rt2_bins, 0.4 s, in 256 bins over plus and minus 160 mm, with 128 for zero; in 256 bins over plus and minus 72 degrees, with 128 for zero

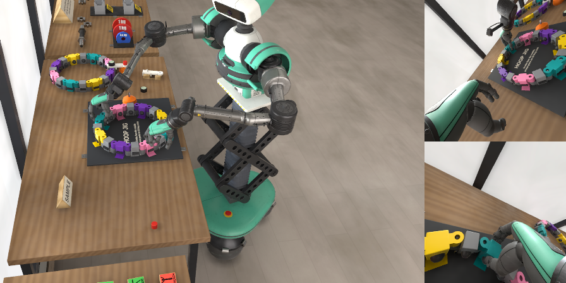R 647 -128 53, 3 3 -100, 80 -60 0, 29, tips 17 24 124, 24 69 125, 7 68 125, -10 43 56, -22 42 51. L 518 249 152, 1 -1 -100, -72 70 -1, 44, tips 16 -17 124, 24 -76 125, 6 -76 125, -10 -40 66, -21 -39 59. Base. Camera 1002 1448 1187, -40 -68 -62, -89 46 8

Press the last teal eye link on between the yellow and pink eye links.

0 133 135 145 129 125 129 215 127 107 137 129 139 132 129 137 132 128 128 128 128 128 128 128 128 128 128 128 128 137 128 128 128 128 128 128 128 128 128 128 128 128 128 128 128 128 128 128
